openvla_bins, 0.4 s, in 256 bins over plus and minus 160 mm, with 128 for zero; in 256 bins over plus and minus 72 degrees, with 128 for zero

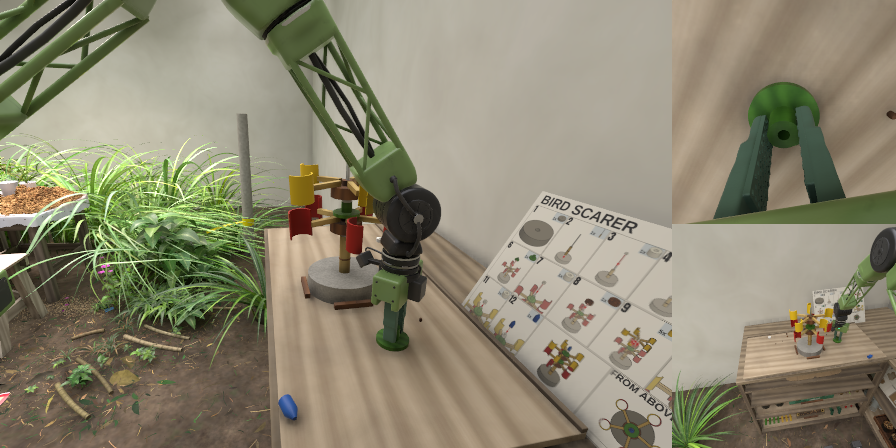R 104 205 620, -3 95 32, 54 -25 80, 22. Base. Camera 413, 3 -95 -32

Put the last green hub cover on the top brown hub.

130 80 117 128 128 128 0 128 128 128
